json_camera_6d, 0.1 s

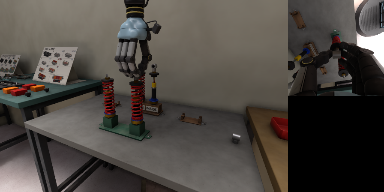R -27 -93 550, 1 95 30, -70 22 -68, 22, tips 0 -21 175, 30 19 178, 0 24 178, -30 20 178. Camera 343, 0 -95 -30
{"arm": {"position": [-0.027, -0.093, 0.550], "rotation": [0.715, 0.204, -0.668, -0.699, 0.222, -0.680], "gripper": 0.022, "thumb": [0.000, -0.021, 0.175], "index": [0.030, 0.019, 0.178], "middle": [0.000, 0.024, 0.178], "ring": [-0.030, 0.020, 0.178]}}

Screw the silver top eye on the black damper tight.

{"arm": {"position": [-0.027, -0.093, 0.550], "rotation": [0.364, 0.275, -0.890, -0.931, 0.117, -0.345], "gripper": 0.003, "thumb": [0.000, 0.001, 0.165], "index": [0.030, 0.009, 0.173], "middle": [0.000, 0.009, 0.172], "ring": [-0.030, 0.009, 0.173]}}
